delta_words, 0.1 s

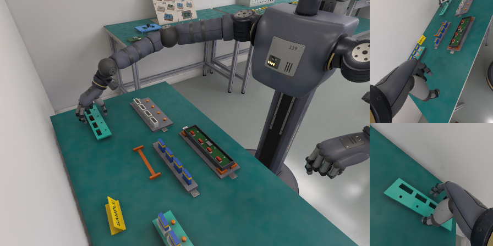R -377 608 759, 0 100 0, -84 1 -55, 70, tips 15 5 124, 24 90 126, 6 89 125, -10 40 66, -21 39 60. L 356 463 367, 1 100 0, 100 -1 -2, 27, tips 15 -18 124, 15 -76 125, 7 -43 74, -10 -40 66, -21 -39 59. Base. Camera 646, 1 64 77, 100 -1 0

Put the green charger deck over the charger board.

R right 0 tipaway 0 open 1t500500500i500500500m500499500l501500499 L right 1 down 1 tipaway 0 open 1t500500500i500500500m500500500r500500500l500500500 B500500500
